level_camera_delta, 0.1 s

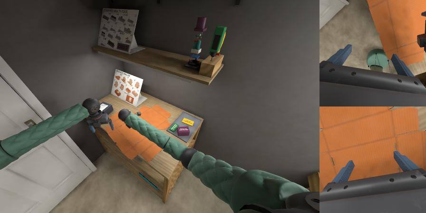R -186 781 621, 24 94 24, 71 0 -70, 110. L -376 643 495, 0 100 0, 99 0 16, 110. Base. Camera 851, 0 66 75, 100 0 0

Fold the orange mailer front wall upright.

R495500496500497500500 L500500500500500500500 B502510489
